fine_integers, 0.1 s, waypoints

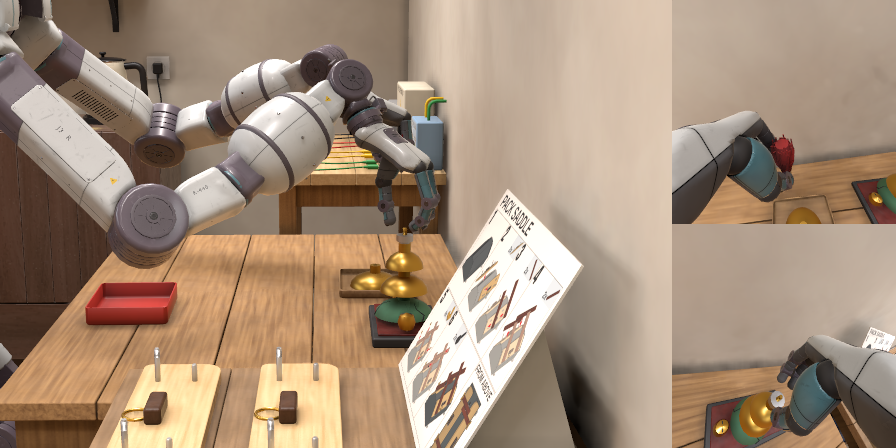R 826 -190 208, 0 0 -100, 69 -72 0, 41, tips 21 27 153, 34 88 155, 9 88 154. L 856 113 254, 4 -40 -91, -100 -9 -1, 0, tips 22 -45 152, 24 -74 154, 9 -56 78. Base. Camera 492 -1942 590, 12 97 -22, 99 -12 0
82643,-18980,20756,29112,11700,-23,4060,2134,2726,15323,3386,8831,15460,880,8821,15447,85633,11282,25425,20861,-19152,4529,1,2232,-4472,15212,2390,-7424,15415,871,-5602,7850,0,0,0

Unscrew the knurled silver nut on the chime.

82722,-19190,19056,29031,11784,11,3839,2134,2926,15323,3386,8632,15460,880,8621,15447,85639,11265,25452,20804,-19196,4522,0,2601,-6474,14457,2753,-5345,14685,870,-5608,7846,-49,-11,6
